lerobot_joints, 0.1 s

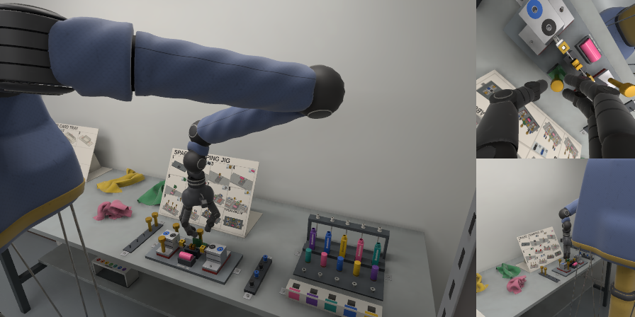R joints 76 50 -113 123 -66 -25 26, 506 -253 889, 0 0 -100, -71 71 0, 28, tips 0 -26 176, 15 25 178, -15 24 178. Torso joints 915. Base. Camera -276 -783 1543, 83 40 -38, 42 -91 -3
{"j1.pos": 76.3, "j2.pos": 49.5, "j3.pos": -112.7, "j4.pos": 123.4, "j5.pos": -66.4, "j6.pos": -25.3, "j7.pos": 25.5, "grip.pos": 19, "thumb_x.pos": 0.0, "thumb_y.pos": -26.2, "thumb_z.pos": 176.4, "index_x.pos": 15.2, "index_y.pos": 24.8, "index_z.pos": 178.2, "middle_x.pos": -15.2, "middle_y.pos": 24.3, "middle_z.pos": 177.9, "t1.pos": 915.1, "forward.pos": 0.0, "left.pos": 0.0, "turn_left.pos": 0.0}

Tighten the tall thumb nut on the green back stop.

{"j1.pos": 77.5, "j2.pos": 49.0, "j3.pos": -114.5, "j4.pos": 123.3, "j5.pos": -65.3, "j6.pos": -25.1, "j7.pos": 0.9, "grip.pos": 19, "thumb_x.pos": 0.0, "thumb_y.pos": -26.5, "thumb_z.pos": 176.3, "index_x.pos": 15.2, "index_y.pos": 24.5, "index_z.pos": 178.1, "middle_x.pos": -15.2, "middle_y.pos": 24.4, "middle_z.pos": 177.8, "t1.pos": 916.0, "forward.pos": 0.1, "left.pos": 0.0, "turn_left.pos": 0.0}
